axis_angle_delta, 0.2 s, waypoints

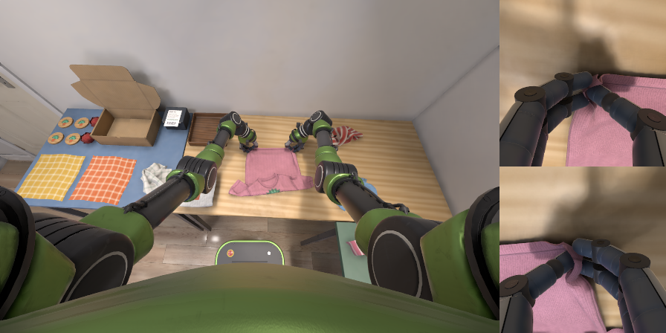R 646 -240 22, 0 0 -100, 0 -100 0, 0, tips 0 -12 143, 12 -1 144, -12 -1 144. L 645 11 21, 0 -1 -100, 1 -100 1, 0, tips 0 13 143, 12 1 145, -12 1 144. Base. Head 0 63. Camera 100 -1 893, 45 0 -89, 0 -100 0

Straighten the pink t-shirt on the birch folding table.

right position: -0.7 -0.1 2.5; rotation: -0.68 -0.73 -0.03 0.3; thumb: 0.0 2.5 -1.4; index: 0.0 -1.8 -1.0; middle: 0.0 -1.8 -1.1
left position: -0.8 0.1 2.5; rotation: 0.99 0.13 0.03 0.5; thumb: 0.0 -2.5 -1.5; index: 0.0 1.9 -1.1; middle: 0.0 1.8 -1.1
base: 0.0 0.0 0.0
